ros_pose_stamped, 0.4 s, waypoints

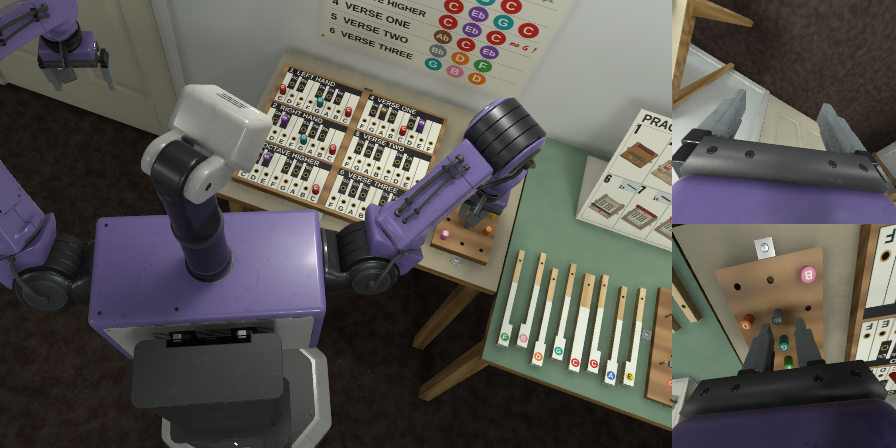R 275 -546 75, 1 0 -100, 41 91 0, 29. L 520 271 254, 0 0 -100, 0 100 0, 94. Base. Camera -269 -92 1290, 40 -11 -91, -8 -99 8
right_pose: {position: {x: 0.2751, y: -0.5464, z: 0.0748}, orientation: {x: 0.208, y: 0.978, z: 0.002, w: 0.003}}
right_gripper: {position: 0.0294}
left_pose: {position: {x: 0.5202, y: 0.2708, z: 0.2541}, orientation: {x: 0.000, y: 1.000, z: 0.000, w: 0.001}}
left_gripper: {position: 0.0940}
base: {forward: 0.0000, left: 0.0000, turn_left: 0.000}

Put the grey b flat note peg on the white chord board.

right_pose: {position: {x: 0.2651, y: -0.5502, z: 0.0656}, orientation: {x: 0.209, y: 0.978, z: 0.002, w: -0.006}}
left_pose: {position: {x: 0.5207, y: 0.2708, z: 0.2538}, orientation: {x: 0.000, y: 1.000, z: 0.000, w: 0.001}}
base: {forward: 0.0000, left: 0.0001, turn_left: 0.000}
